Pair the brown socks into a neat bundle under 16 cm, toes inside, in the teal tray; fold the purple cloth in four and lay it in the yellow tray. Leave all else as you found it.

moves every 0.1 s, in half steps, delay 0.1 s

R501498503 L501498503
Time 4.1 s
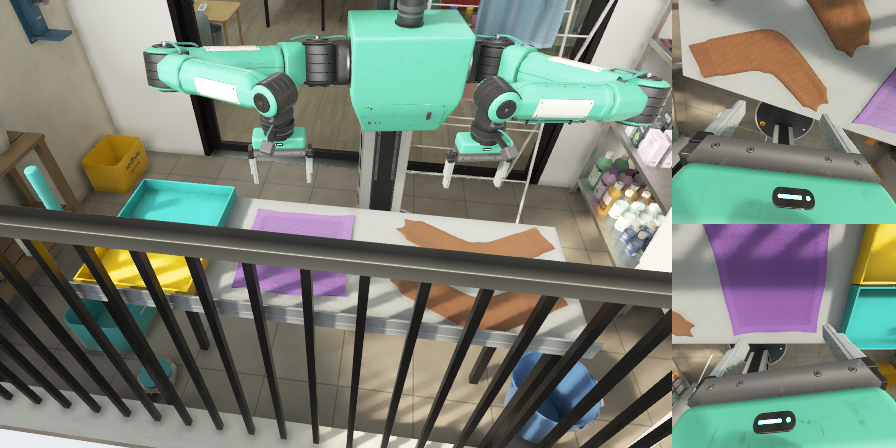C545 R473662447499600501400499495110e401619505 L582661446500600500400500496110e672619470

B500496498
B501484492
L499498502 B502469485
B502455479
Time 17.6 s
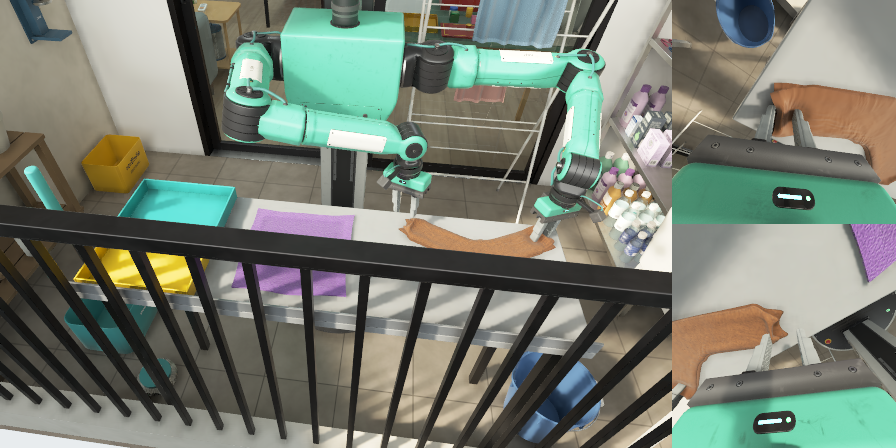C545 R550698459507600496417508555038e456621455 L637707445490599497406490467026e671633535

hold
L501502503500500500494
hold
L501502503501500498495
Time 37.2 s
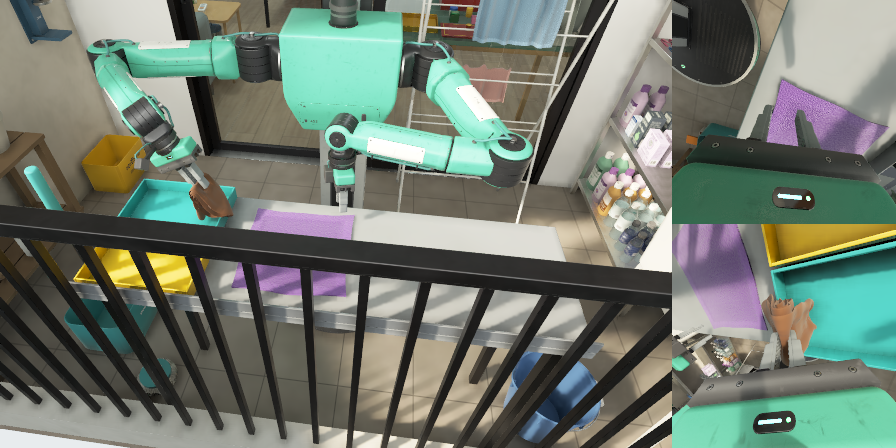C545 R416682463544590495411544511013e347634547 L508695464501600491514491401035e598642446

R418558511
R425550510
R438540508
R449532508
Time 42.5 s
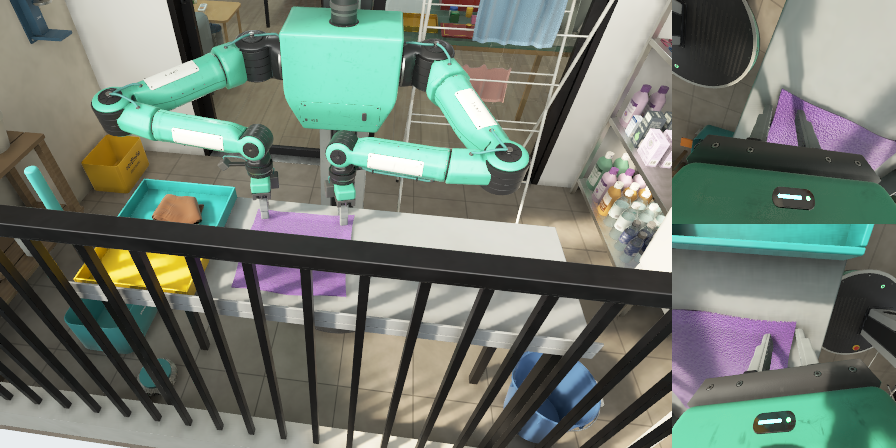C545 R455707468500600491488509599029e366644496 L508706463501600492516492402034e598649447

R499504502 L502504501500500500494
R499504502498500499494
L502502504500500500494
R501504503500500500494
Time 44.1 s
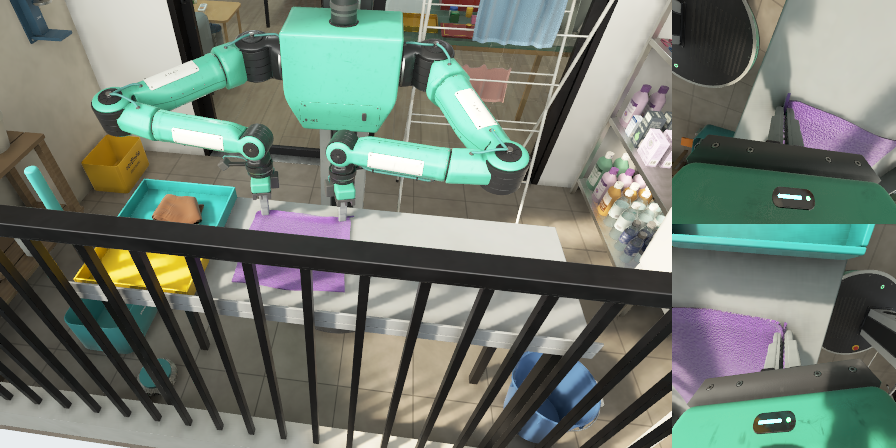C545 R455706467501600492488508599004e366644495 L508705462501600492515492401003e599648447

R497434445512500500500e519460474 L499434442513502498500
R498434432509500501500 L499434430509502501500
R496442422506502501500 L497444420506502501500
R496460415504502500500 L498460411505502499500
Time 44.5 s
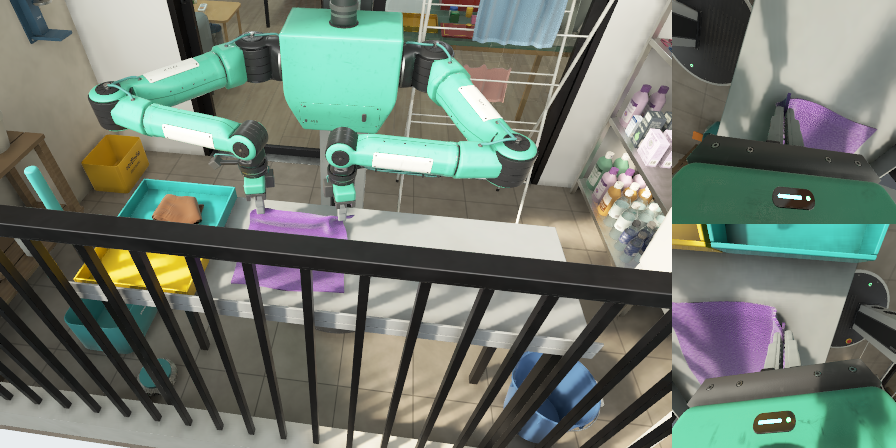C545 R455694455501600501489499599004e369637491 L507693450501600501515501401003e600642446

R493478408504502500500 L497480404505502499500
R493502408506502501500 L496500406505502499500
R495518412506502501500 L496518410505502499500
R496530422504502500500 L499532421
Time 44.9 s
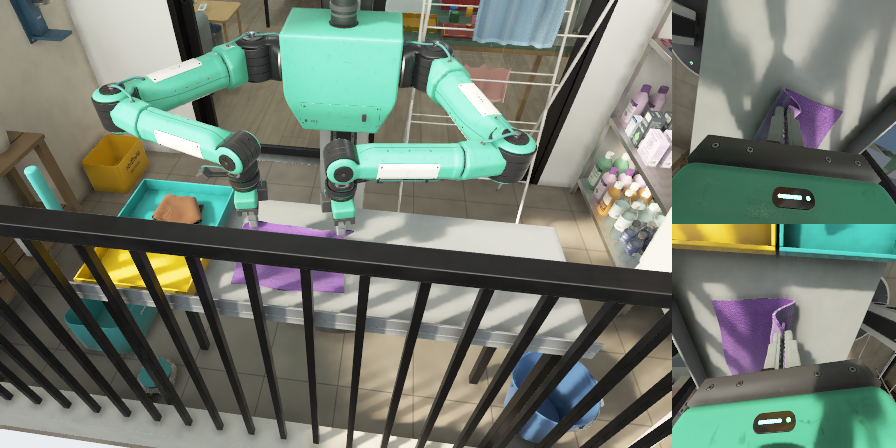C545 R453689436501600506490494599004e375635484 L506688430501600506513506401003e597639445

R497538434503502499500 L499538433503500499500
R496542447 L500542444503500499500
R496542454502502501500e530516476 L499544453
R497542461e530512476 L501542459500502500500
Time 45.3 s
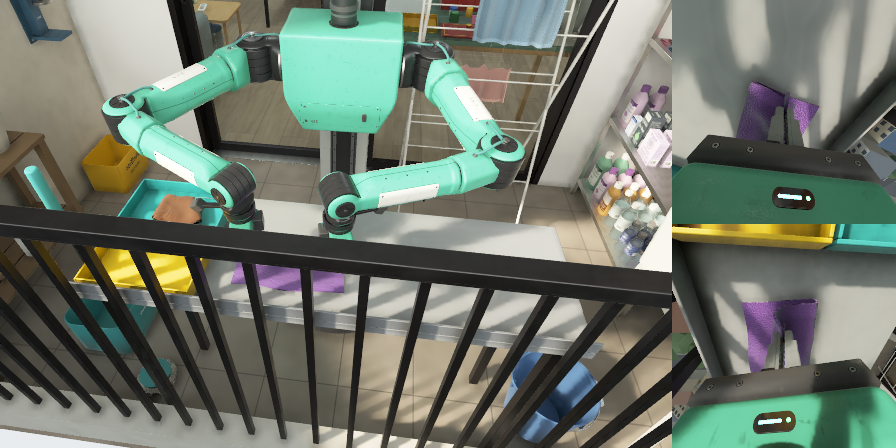C545 R453697421502600509491491599004e382639478 L505696415502599510513510401003e592642444

R498536467502500501500e524514482 L501536466501502498500
R498522483 L502524480501500498500
R499508495
hold
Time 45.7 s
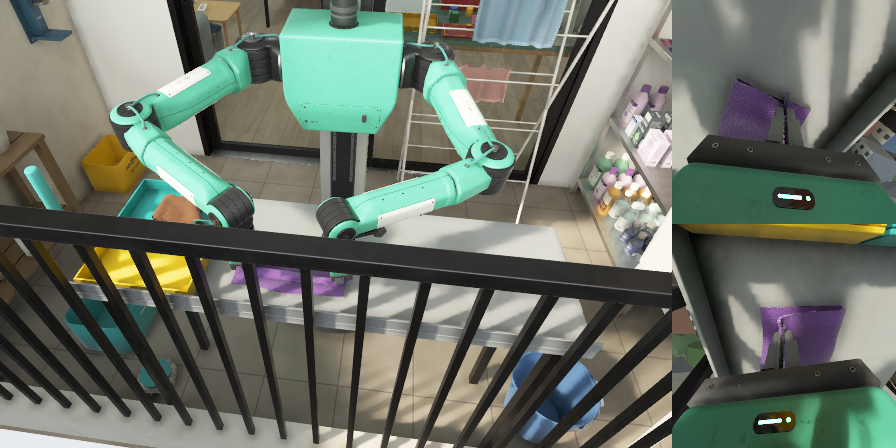C545 R452703414502599511492489599004e386641475 L505703407502599511512511401003e588646444

hold
R499500502499500502540 L500498500497500501532
R498498499495500504540 L500496496495500501500
R498494492491500504540 L501494491490500501500
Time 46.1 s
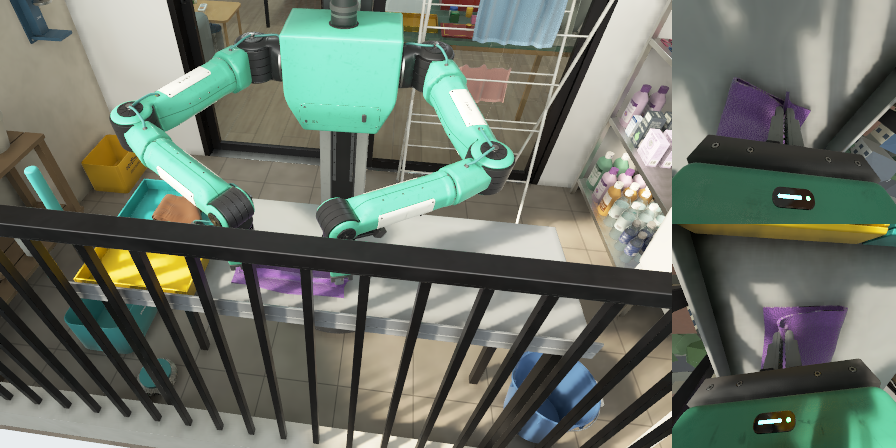C545 R452703414502599510492490599015e386641474 L505703407502599510512510401006e588646444

R500490484487500502520 L499490486487500502500
R500486477483500502500 L497486477482500503500
R497480473477500503500 L497478473477500503500
R497464477477500503500 L500464477477500503500
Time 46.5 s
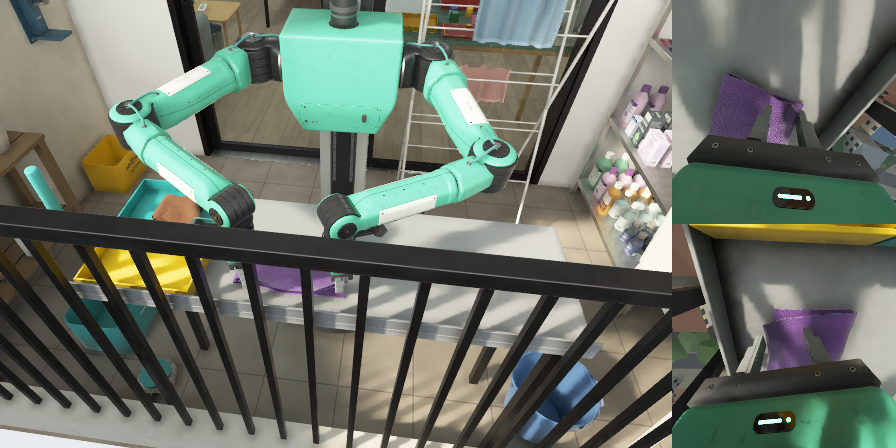C545 R452702410500600501492499600057e386640475 L505701403500600501512501401035e589644444

R499452490482496503500 L503452488482500503500
R499456513495478501500 L521458503490502501500
R501472535506458501500 L546470517498506499500
R499484546511446502500 L572476527504508498500
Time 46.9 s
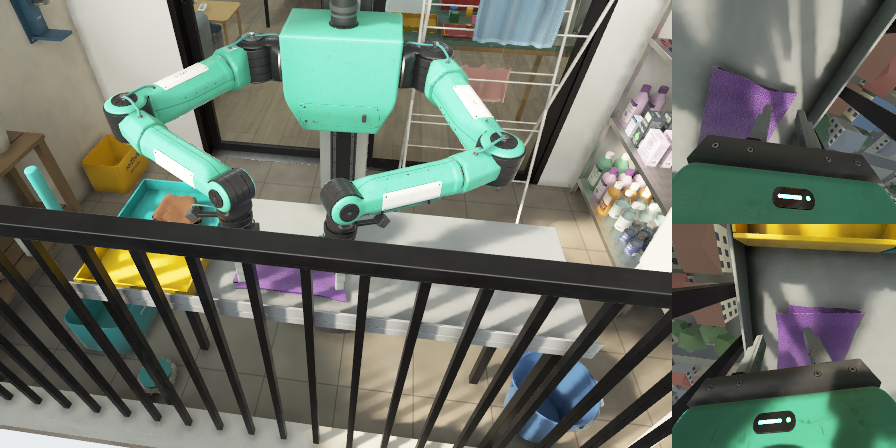C545 R451694408498599490485510598057e383636476 L506693400498599488511489401035e593639444

R500486548511440502500 L589474535507510500500
R501492542509438501500 L595470539507512500500
R501498535504438500500 L599468541507512500500
R501506531501436498500 L597468540508512498500e584480539
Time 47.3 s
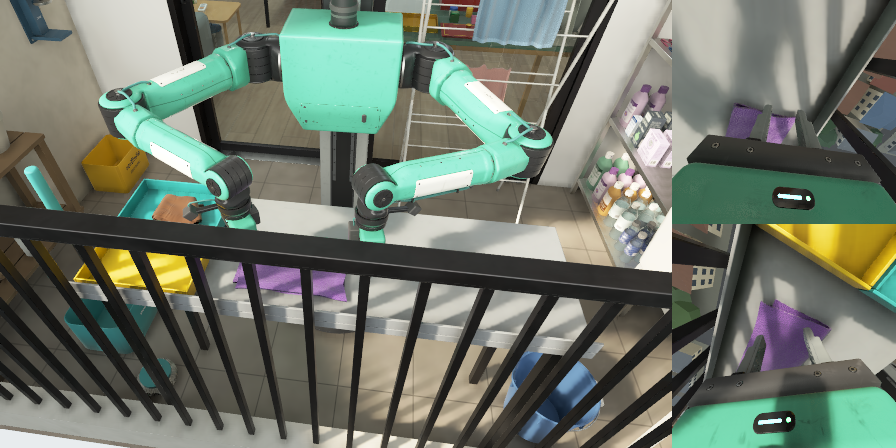C545 R451691417501600497446503584057e380635479 L523688407498600492504492400035e609637449

R501510526499436497500e490506510 L597468540508512498500
R503512523498438496500e490506510 L596468541506512497500
R504514521497438494500e489510512 L593468539506510497500
R503516523497436494500e489514512 L580476534505508499500
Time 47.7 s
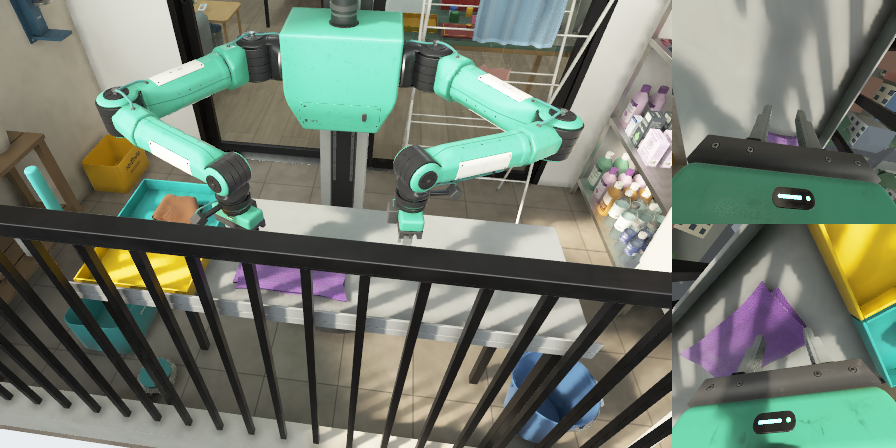C545 R451693422504600498414505550057e377636482 L543681415499600496495496400035e627633459

R501512519496440495500 L558478524505506499500
R500508512497462498500 L533488514504504498500
hold
hold
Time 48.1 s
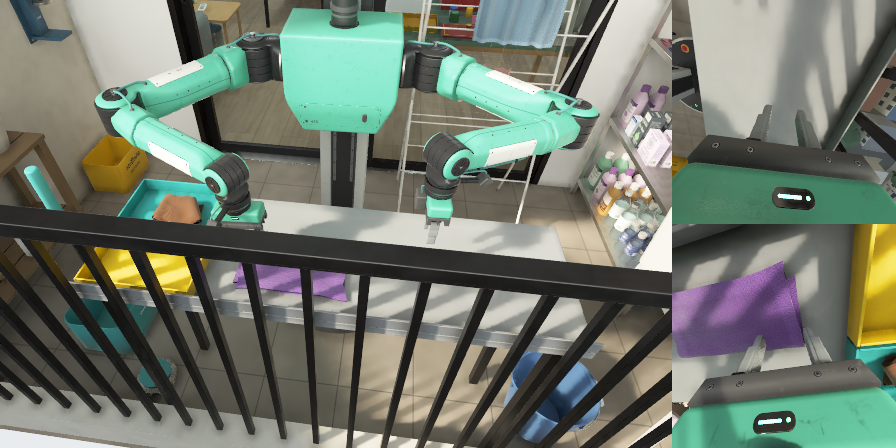C545 R452696426508600498401509513057e374638485 L557677420500600500490500400035e637632467

L499500502500500500500
hold
hold
R498498503 L499498502
hold
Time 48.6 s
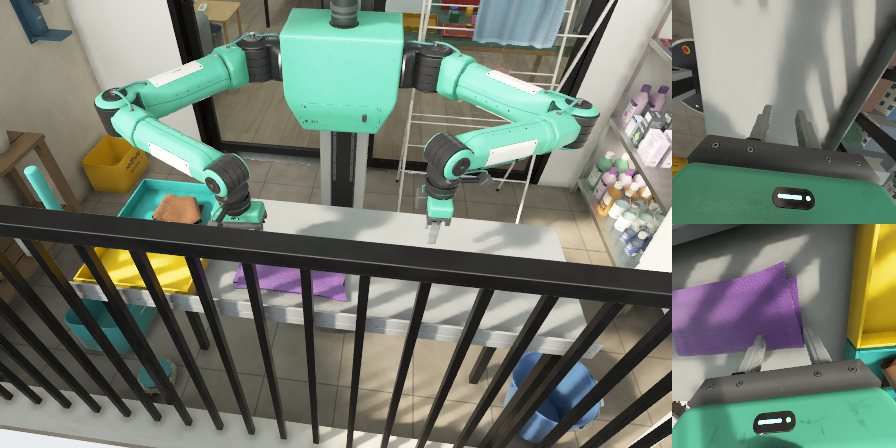C545 R452696426508600498401509512057e374638485 L557677420500600500490500400035e637632467

hold
L499498502
hold
hold
R497514485
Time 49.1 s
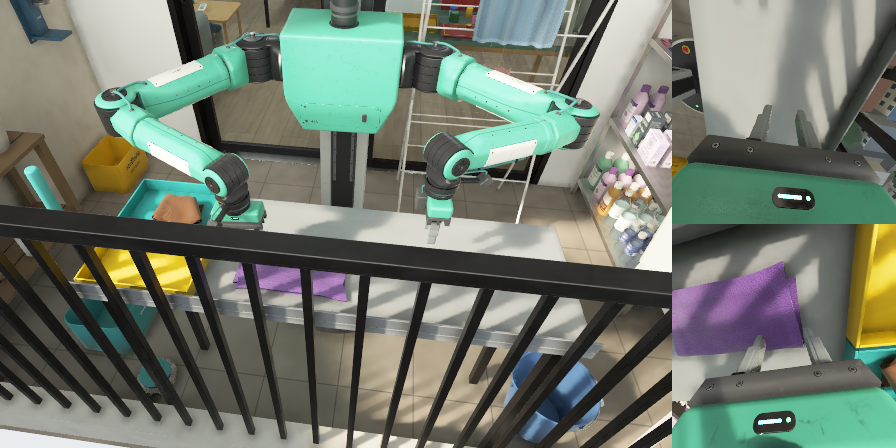C545 R451696426508600498401509513057e374638485 L556677420500600500490500400035e637632467

R496528470503500499500
R496538470
R499540478
R499536490
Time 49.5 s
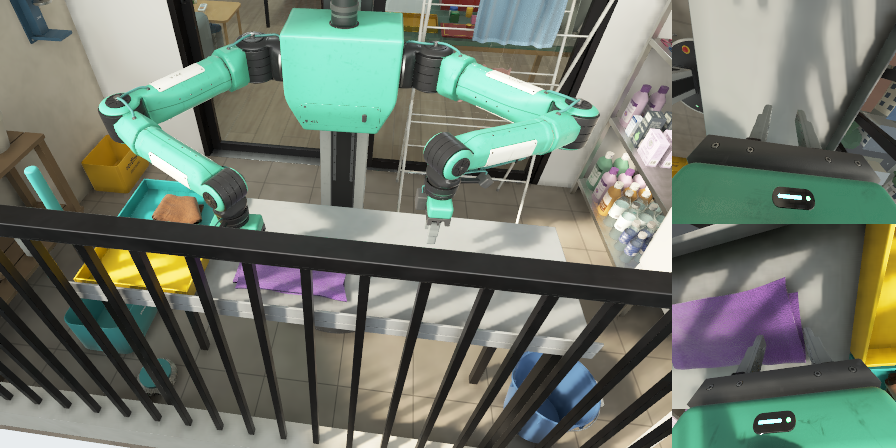C545 R451703420509600500401509513057e376640483 L556677420500600500490500400035e637632467

R501528498
R499514502
R499506502
hold
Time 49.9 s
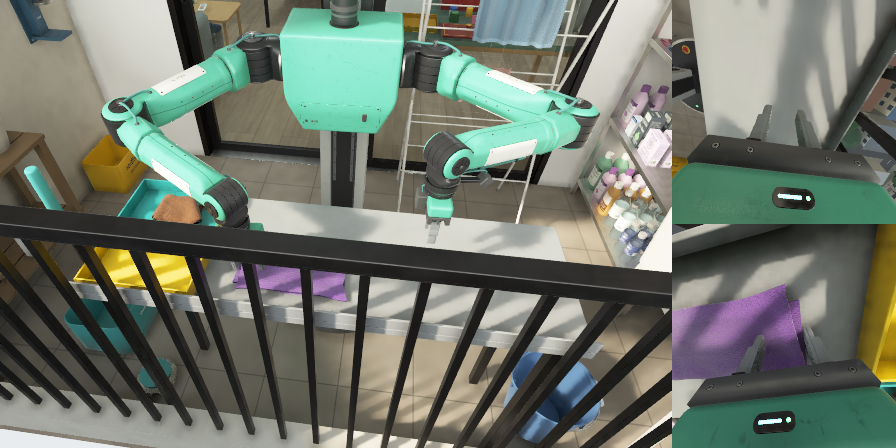C545 R451707419509600499401509513056e377643482 L557677420500600500490500400035e637632466

hold
R500506504500500500494
hold
R499504502499500497494
hold
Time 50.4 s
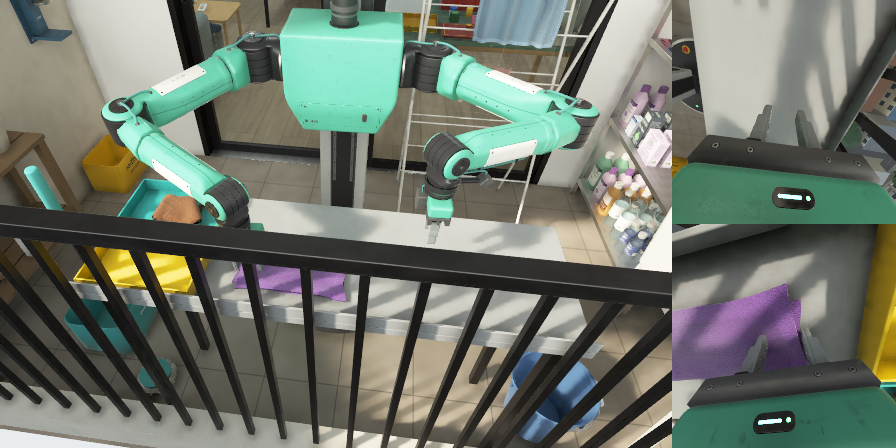C545 R451707419508600499401508513051e377643482 L556677420500600500490500400035e637632466

R499504502500500500494
hold
R499504502500500500494
hold
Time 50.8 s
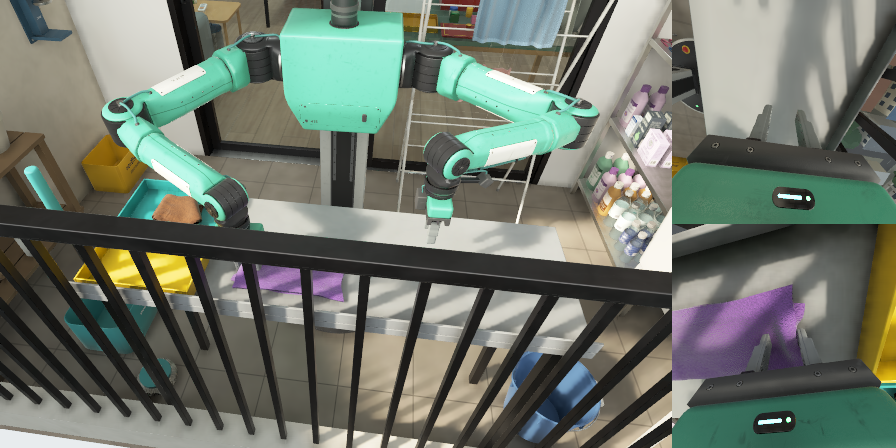C545 R451707419509600499401509512039e377643482 L556677420500600500490500400035e637632466

R499504502500502500494
hold
R498504503500500500494
hold
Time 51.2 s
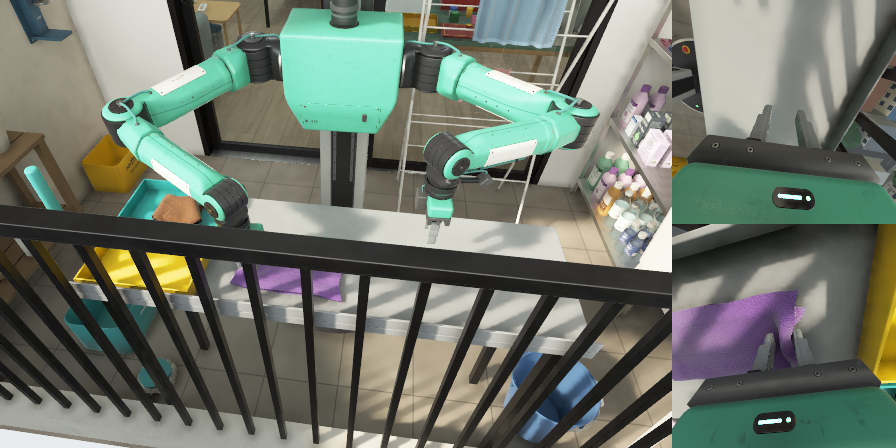C545 R451707419509600499401509513028e377643482 L556677420500600500490500400035e637632466

R498504503500500500494
R500504504502500501500
R499504506501498503494
hold
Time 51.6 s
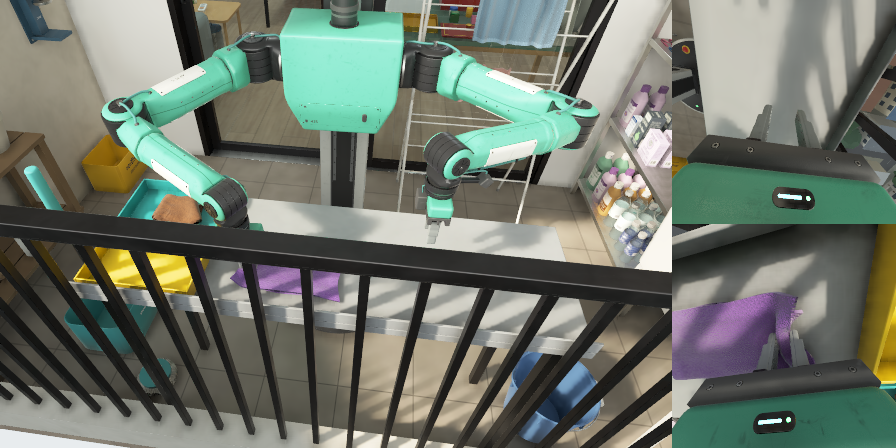C545 R451707419509600499401509513018e377643482 L556677420500600500490500400035e637632467

R500504504502500501495
hold
R500506504500500500495
hold
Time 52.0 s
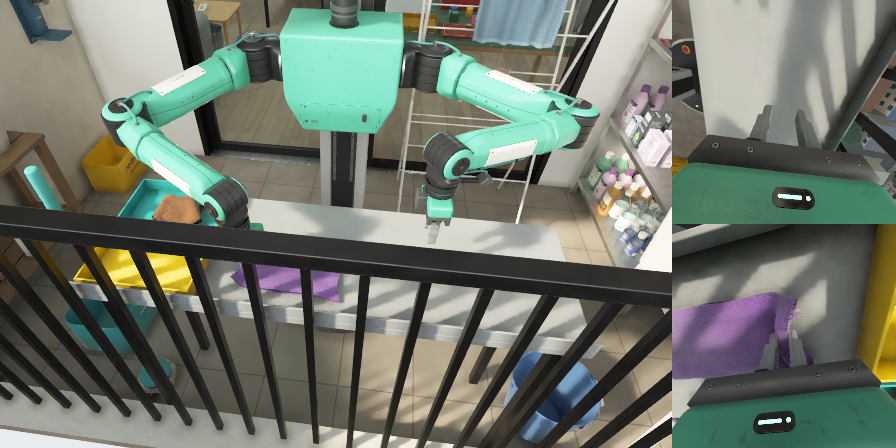C545 R451707419509600500401509513015e377643482 L556677420500600500490500400035e637632466

R500504504502500501504
hold
hold
R495482504501500503500
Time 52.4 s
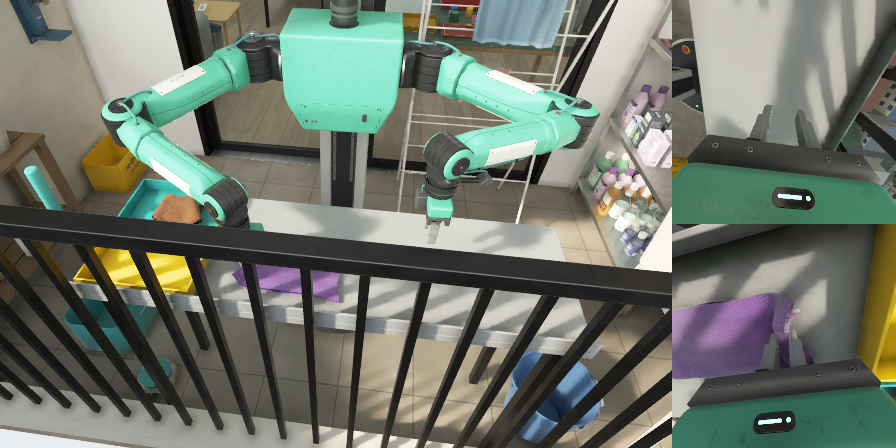C545 R451707419509600500401509513014e377643482 L556677420500600500490500400035e637632466

R491456504499500506500
R486426504499500509504
R482406503501500510500
R473396503500500507500e497446501 Le498502499
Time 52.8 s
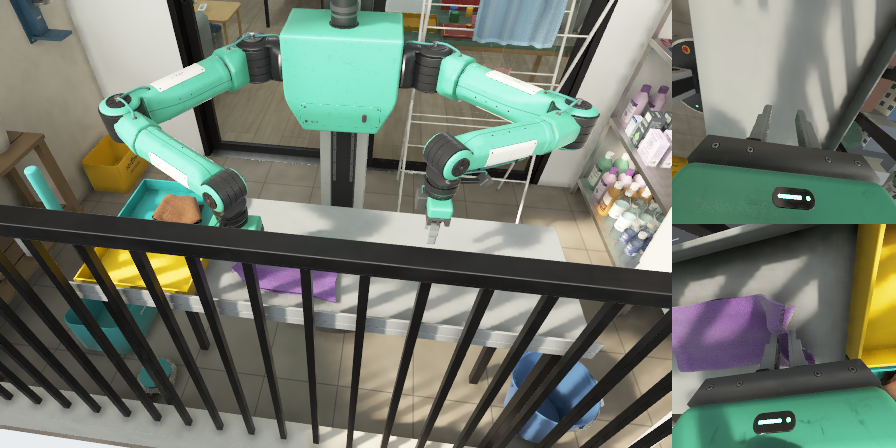C545 R449699420505600499401505513013e377639482 L556677420500600500490500400035e637632467

R463398500500500507500e493446508
R451404497
R440412496501500503500
R431418495
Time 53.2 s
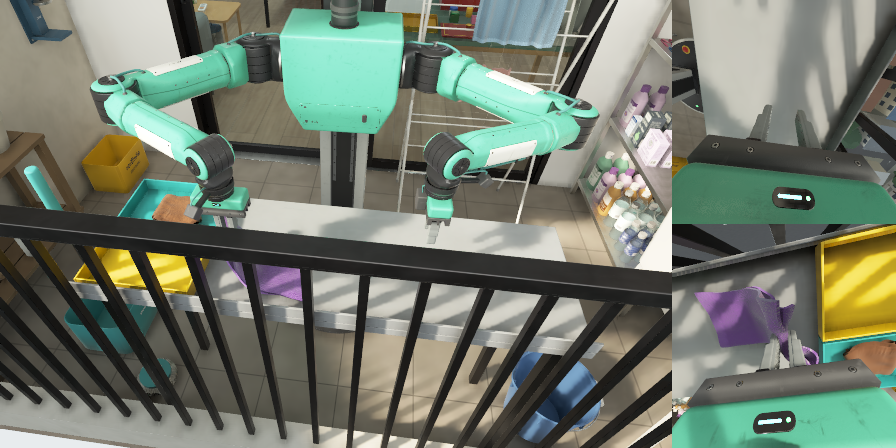C545 R442678419500600500401500513013e375628484 L557677420500600500490500400035e637632466

R426424497500500500500
R417438501499500497500
R408454503498500492500
R404474507498500487500
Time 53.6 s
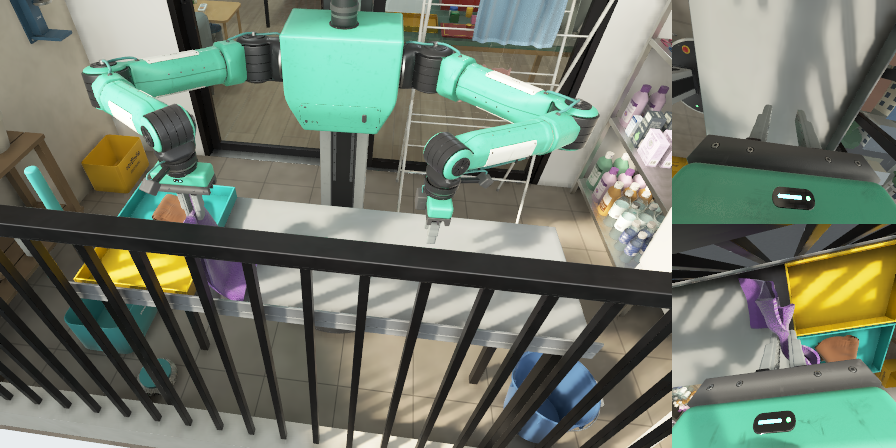C545 R426662418501600500401501513013e369623491 L556677420500600500490500400035e637632466

R399490511497500485500e460506558
R400506514498500487500
R404514514497502489500
R409524514498500492500
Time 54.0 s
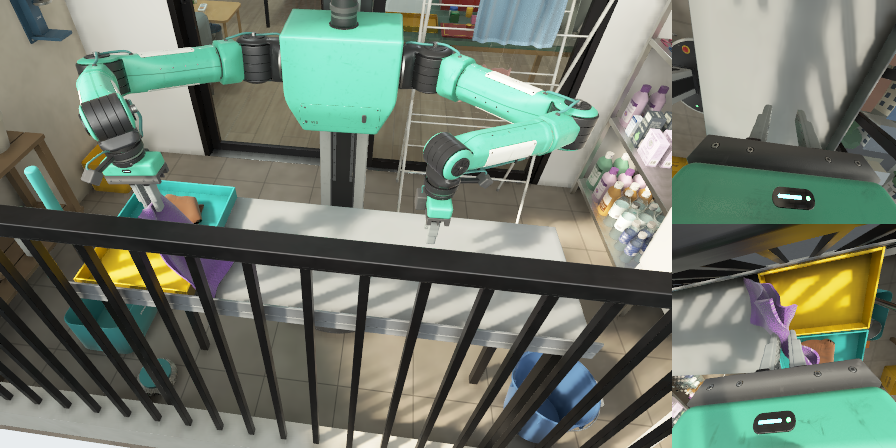C545 R405659420512599498401512512013e360625504 L556677420500600500490500400035e637632466

R411530514499500495500
R414534513
R417538512500500500500
R420538512500500500500
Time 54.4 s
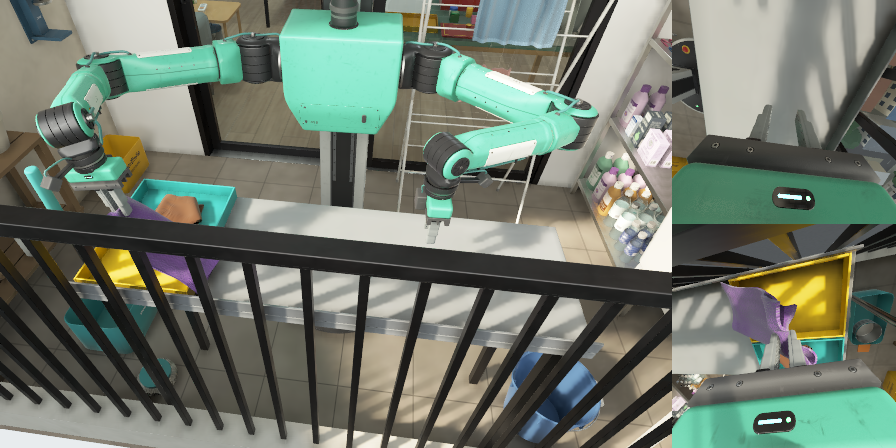C545 R385666422517599498402517513013e355629513 L556677420500600500490500400035e637632466

R421538513
R432532510e495502513
R448524510e496502511
R474510506
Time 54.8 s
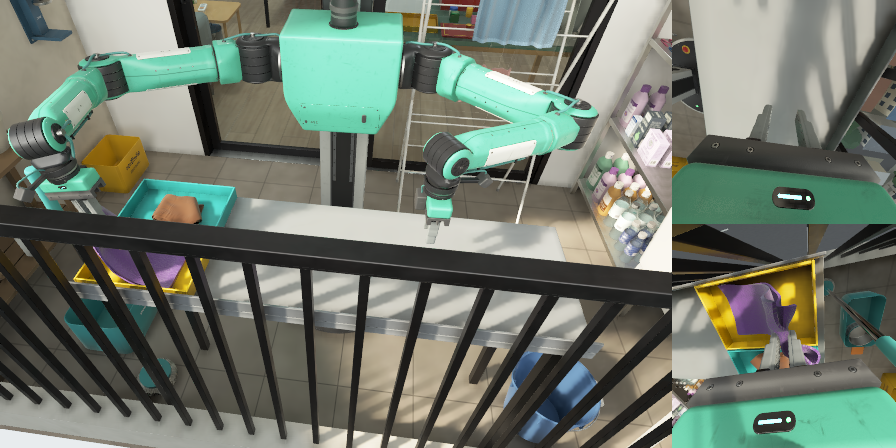C545 R369674424517598498402517513013e353632518 L556677420500600500490500400035e637632466

R492504502
R502498501
hold
hold
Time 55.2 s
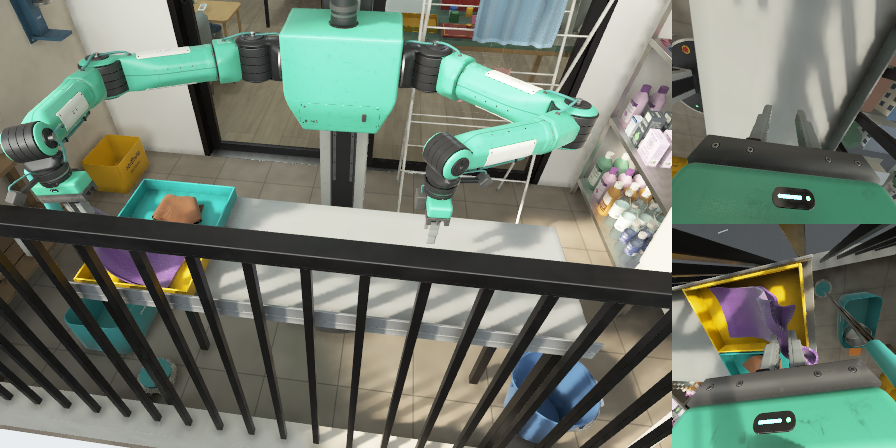C545 R365676425517599498402517513013e353632519 L556677420500600500490500400035e637632466

hold
hold
R503496502
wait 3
R523502497502504508500
R546508492503508518500
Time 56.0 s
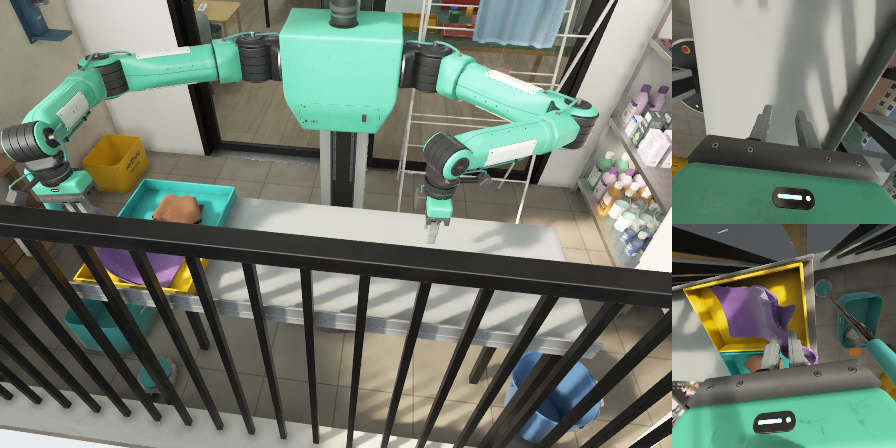C545 R365676425517599498402517513013e353632519 L556677420500600500490500400035e637632466

R570516487506510526500
R580524486506512529500
R577534486504508525500
R569544489504506521500
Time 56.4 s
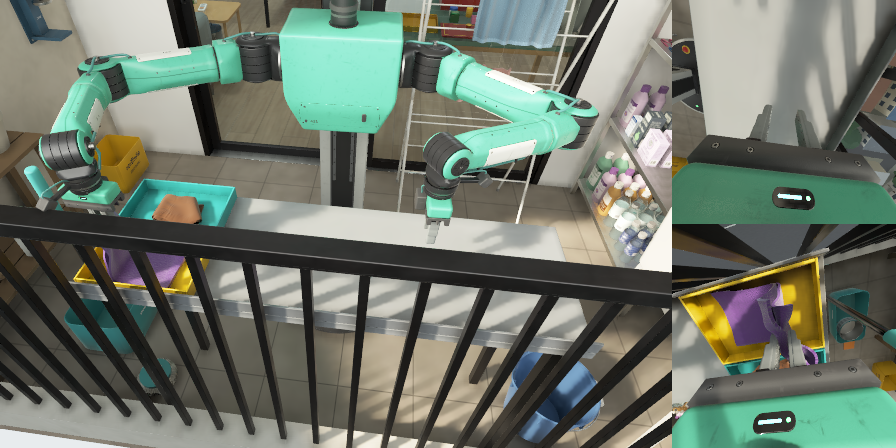C545 R378680422500600501402500520013e355632512 L556677420500600500490500400035e637632466

R556550491503504515500
R548550493502502513500
R543550493503500511500e522508462
R543550493501500510500
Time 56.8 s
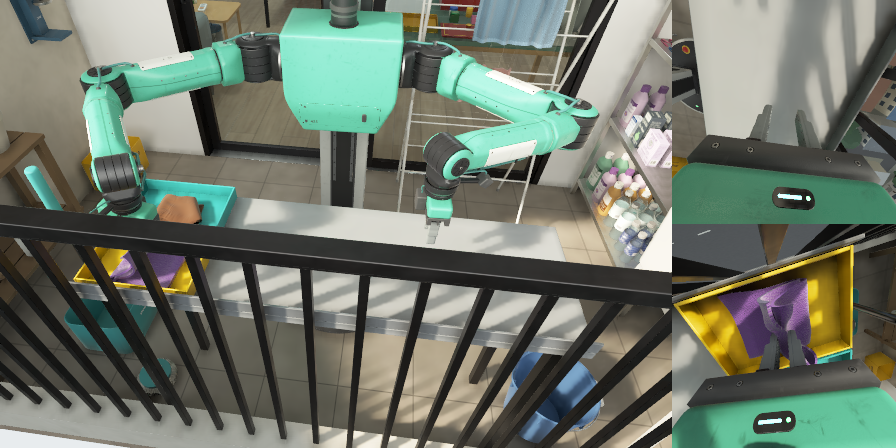C545 R390690420487599503403487523013e360634504 L556677420500600500490500400035e637632466

R538546494502500508500
R532540497502500508500
R520522498
hold
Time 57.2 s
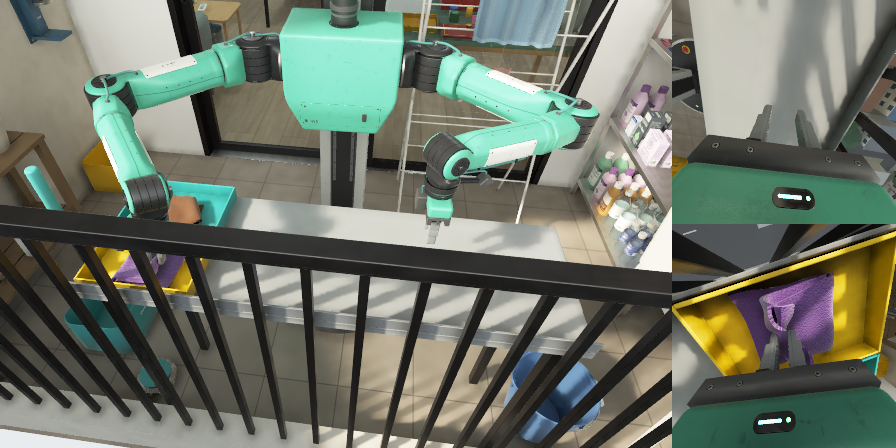C545 R398700418480598505405480522013e364636497 L556677420500600500490500400035e637632466

hold
hold
hold
hold
hold
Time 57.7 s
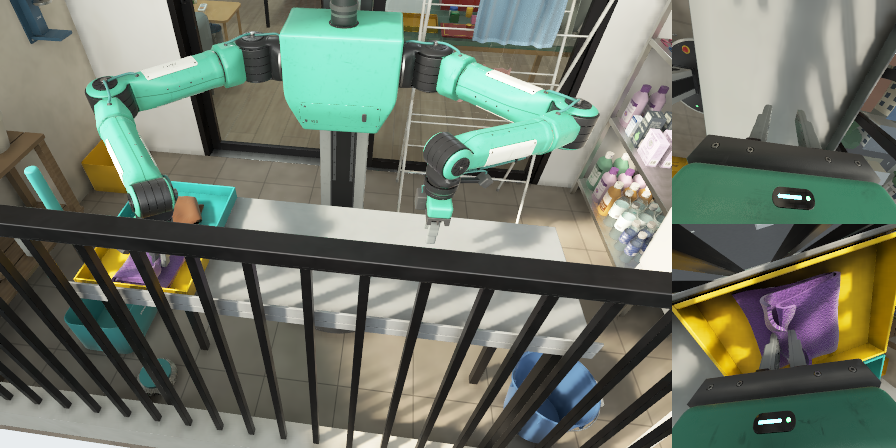C545 R399701418480598505405479522013e365637496 L556677420500600500490500400035e637632467

R500500500
hold
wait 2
R502498501500500500540
R506496501499500497540
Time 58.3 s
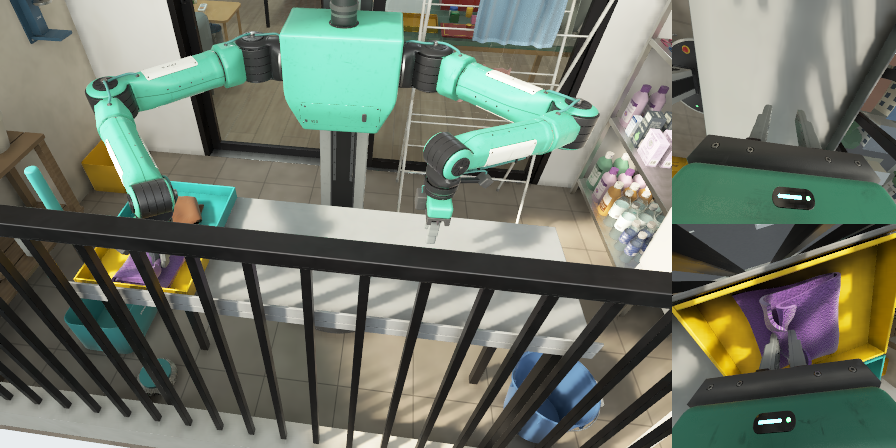C545 R399701418480598505405479522013e365637496 L556677420500600500490500400035e637632466

R517492498499500495536
R525488496496500491500
R533482494495500485500
R536474493495500481500
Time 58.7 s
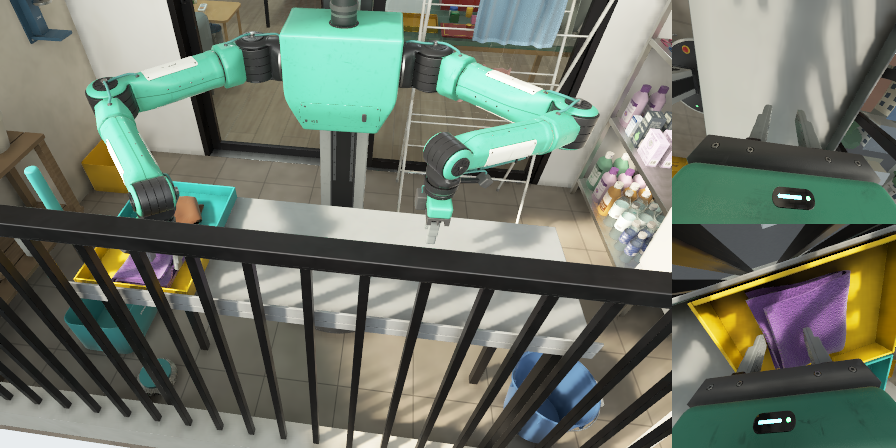C545 R403700417485599503404484522056e365637496 L556677420500600500490500400035e637632466

R533456496496500479500
R524438498496502479500
R511438513496514486500
R498448531499530495500
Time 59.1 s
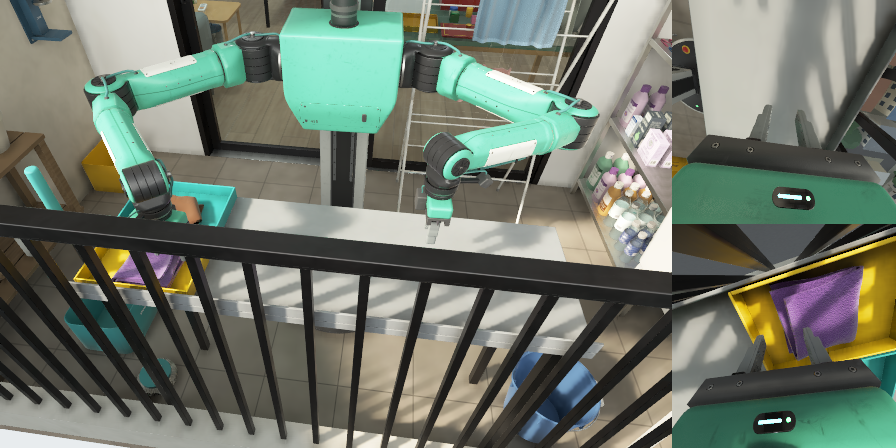C545 R409690416499600500403499524056e364636497 L556677420500600500490500400035e637632466

R489446547498548499500
R487436555500558500500
R487430559501562498500
R487430559501562498500e480476539
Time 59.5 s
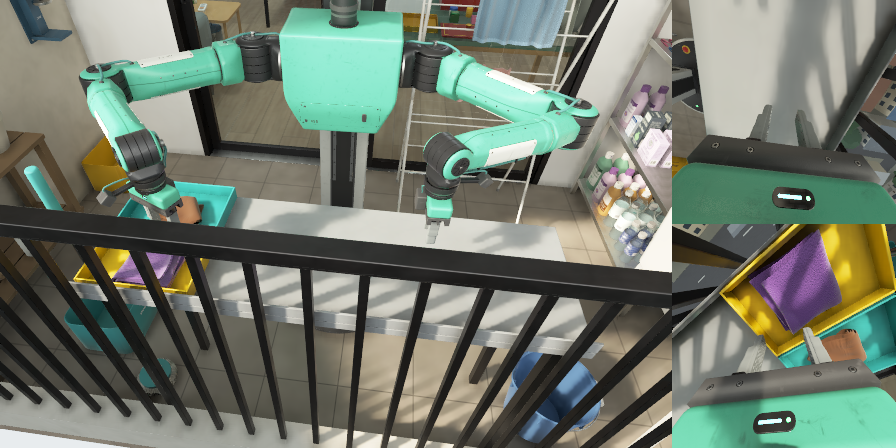C545 R407678425500600499418500557056e359632505 L556677420500600500490500400035e637632466

R488430560503564499500e482472540
R488430560502564501500
R488432560500562500500
R489430556501560498500
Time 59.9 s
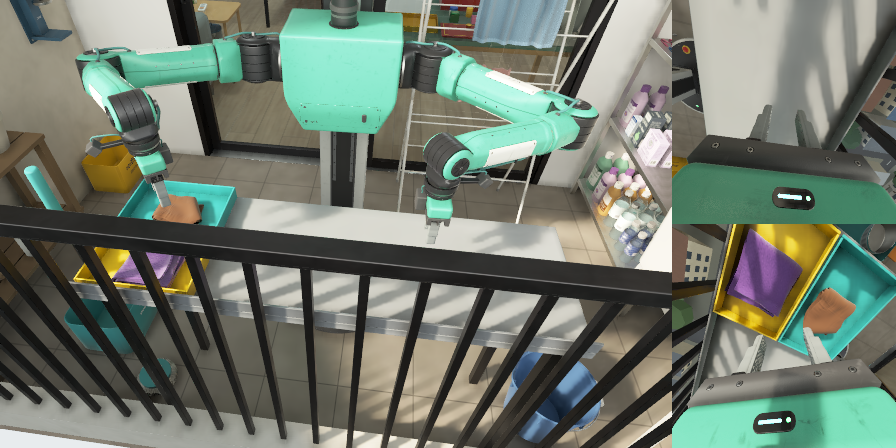C545 R404663438500600499453500588056e355627514 L556677420500600500490500400035e637632467

R490442550501552498500
R492454539500542500500
R496474523502524501500
hold
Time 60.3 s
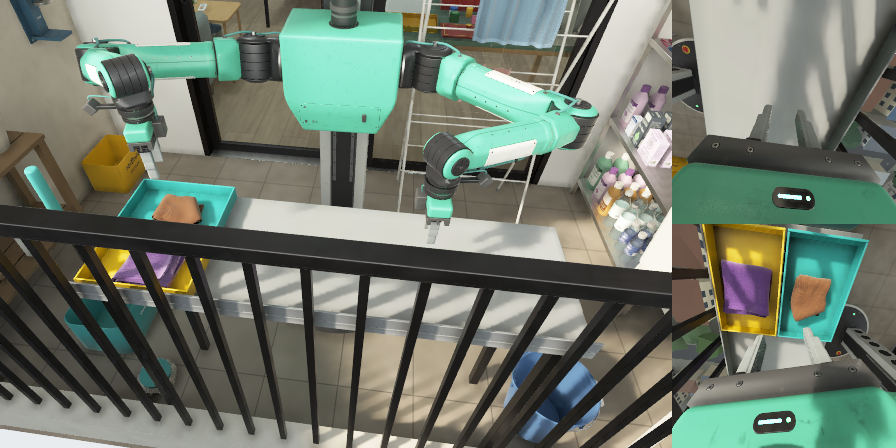C545 R402652447500600499486501599056e352624521 L556677420500600500490500400035e637632466

hold
hold
hold
hold
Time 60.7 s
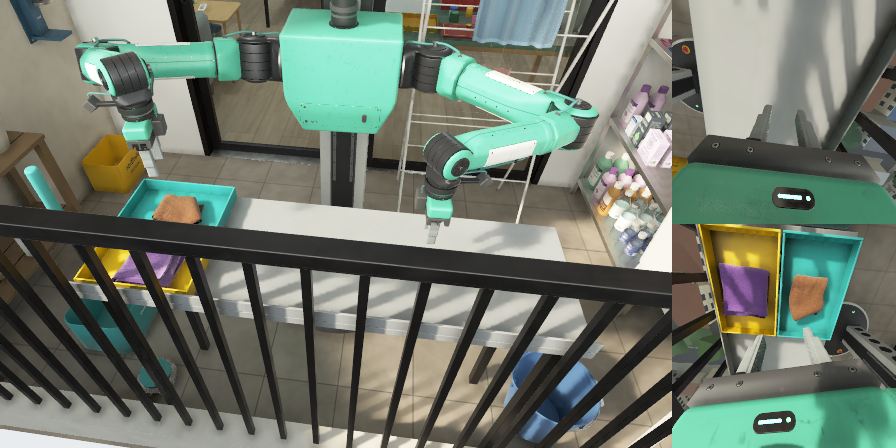C545 R402652447500600500487500599056e352624521 L556677420500600500490500400035e637632466

hold
hold
hold
hold
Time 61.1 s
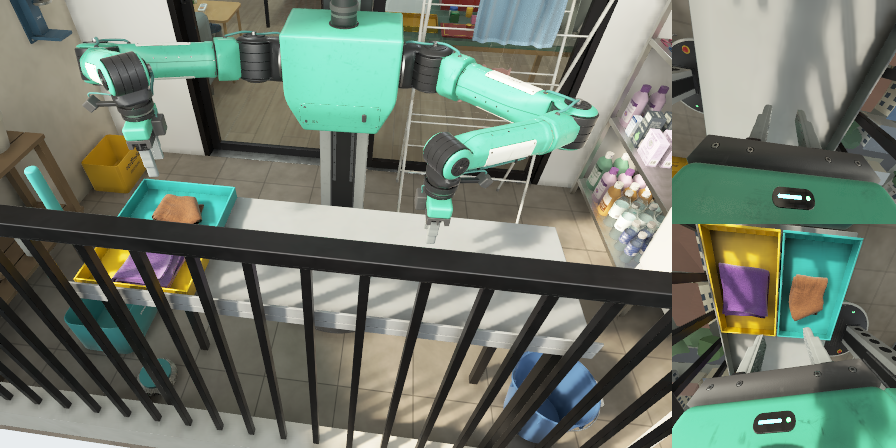C545 R402652447500600500487500599056e352624521 L556677420500600500490500400035e637632466

hold
hold
hold
hold
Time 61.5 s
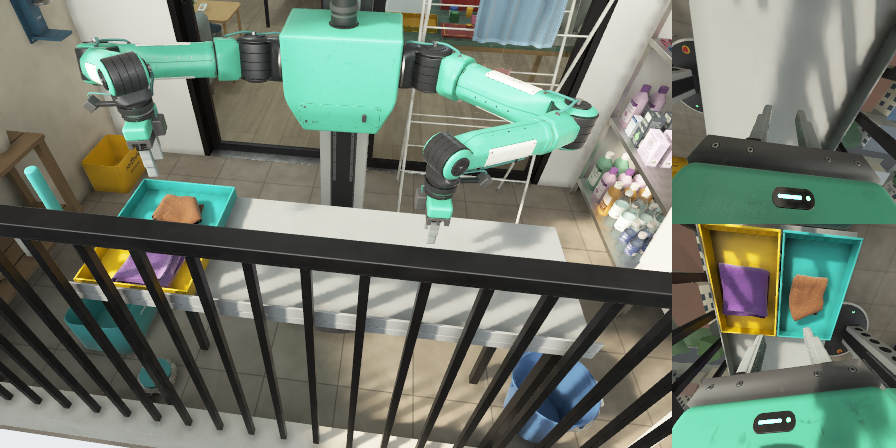C545 R402652447500600500487500599056e352624521 L556677420500600500490500400035e637632466

done
